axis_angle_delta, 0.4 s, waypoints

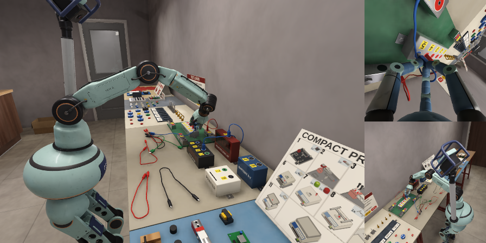R 617 152 86, -4 70 -71, -6 71 70, 6, tips 0 -14 147, 6 7 146, -8 7 147. Base. Camera 236 -915 499, 25 91 -33, 96 -27 -1

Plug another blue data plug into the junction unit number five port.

position: 0.0 0.3 -0.5; rotation: -0.99 -0.11 0.00 2.4; gripper: 0.0; thumb: 0.0 0.0 0.0; index: -0.8 -0.5 -0.5; middle: 0.8 -0.2 -0.4
base: 0.0 0.0 0.0
